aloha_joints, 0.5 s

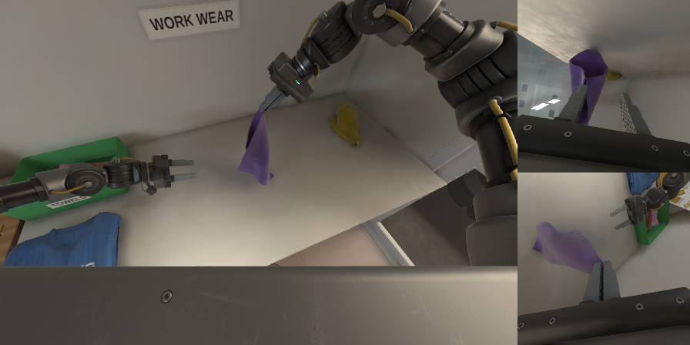R joints 96 25 -72 97 -70 19 163, 531 -18 377, -2 64 -77, -13 76 64, 2. L joints 60 69 -95 109 -5 20 57, 486 246 149, 34 -86 -37, 93 37 0, 50. Torso joints 763. Base. Head 0 56. Camera 121 0 667, 56 0 -83, 0 -100 0
[1.047, 1.202, -1.662, 1.910, -0.085, 0.343, 0.993, 0.46, 1.677, 0.444, -1.261, 1.694, -1.223, 0.338, 2.840, 0.02, 0.763, 0.000, 0.000, 0.000, -0.001, 0.977]

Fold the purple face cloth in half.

[1.047, 1.202, -1.662, 1.910, -0.085, 0.343, 0.993, 0.46, 1.676, 0.444, -1.261, 1.695, -1.223, 0.338, 2.841, 0.04, 0.763, 0.000, 0.000, 0.000, 0.000, 0.976]
